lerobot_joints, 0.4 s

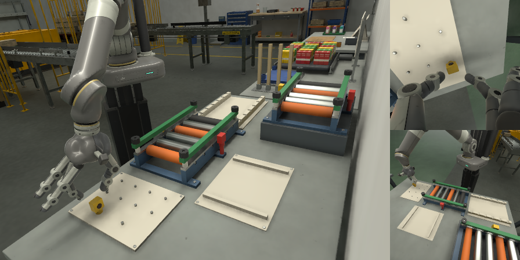R joints 5 53 -23 86 -1 48 39, 644 -266 88, -1 -19 -98, 21 -96 18, 45, tips 0 -35 176, 30 122 159, 0 33 178, -30 124 158. Torso joints 874. Base. Camera 1298 -234 538, -81 38 -45, 46 89 -8
{"j1.pos": 4.8, "j2.pos": 53.2, "j3.pos": -22.6, "j4.pos": 85.6, "j5.pos": -1.0, "j6.pos": 47.6, "j7.pos": 38.6, "grip.pos": 30, "thumb_x.pos": 0.0, "thumb_y.pos": -35.5, "thumb_z.pos": 176.1, "index_x.pos": 30.3, "index_y.pos": 121.9, "index_z.pos": 159.5, "middle_x.pos": 0.0, "middle_y.pos": 33.3, "middle_z.pos": 177.9, "ring_x.pos": -30.3, "ring_y.pos": 124.2, "ring_z.pos": 157.5, "t1.pos": 874.3, "forward.pos": 0.0, "left.pos": 0.0, "turn_left.pos": 0.0}

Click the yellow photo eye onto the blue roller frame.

{"j1.pos": 5.4, "j2.pos": 54.6, "j3.pos": -21.8, "j4.pos": 85.5, "j5.pos": -0.5, "j6.pos": 45.9, "j7.pos": 38.3, "grip.pos": 30, "thumb_x.pos": 0.0, "thumb_y.pos": -36.1, "thumb_z.pos": 176.0, "index_x.pos": 30.3, "index_y.pos": 125.5, "index_z.pos": 156.1, "middle_x.pos": 0.0, "middle_y.pos": 33.1, "middle_z.pos": 177.9, "ring_x.pos": -30.3, "ring_y.pos": 124.1, "ring_z.pos": 157.7, "t1.pos": 874.3, "forward.pos": 0.0, "left.pos": 0.0, "turn_left.pos": 0.0}
